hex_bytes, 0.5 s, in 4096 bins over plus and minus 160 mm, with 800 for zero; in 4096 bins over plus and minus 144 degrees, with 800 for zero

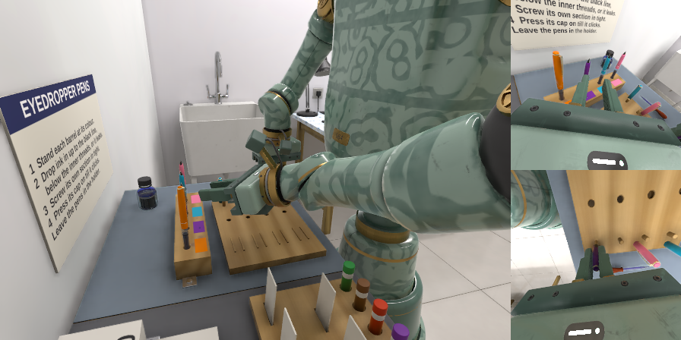R 52 320 652, 0 100 1, -93 0 -37, 11. L -82 239 467, -85 29 43, 45 -1 89, 26. Base. Camera 367, 0 39 92, 100 0 0

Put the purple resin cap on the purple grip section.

8458C562A80080180EFFF800800800800800800C42800800800
